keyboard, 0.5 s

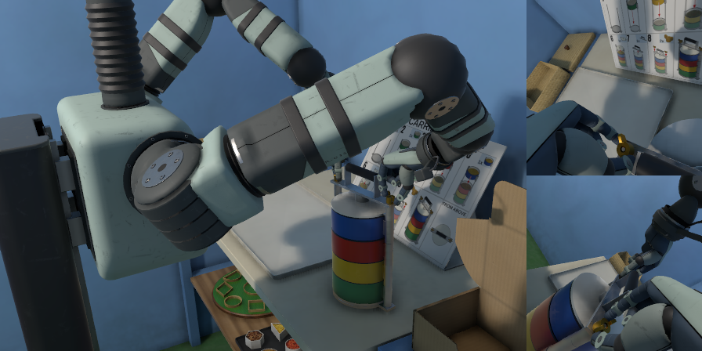R 212 406 902, -14 97 20, -58 -24 77, 8, tips 12 25 105, 13 54 105, 5 36 62, -8 34 55. L 128 406 1027, 13 97 -20, 5 -21 -98, 7, tips 13 -26 104, 12 -55 106, 6 -36 62, -8 -34 55. Base. Camera 654, -2 36 93, 100 6 0

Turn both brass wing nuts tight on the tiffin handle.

R> a1 f1 k6 e43 j9 x8 thumb 0 7 -2 index 1 -6 -2 middle 0 0 -2 ring 0 -1 -1 L> a1 f1 w1 i4 e32 l6 x7 thumb 1 -4 -1 index 1 4 -2 middle 0 0 -4 ring 0 0 -3
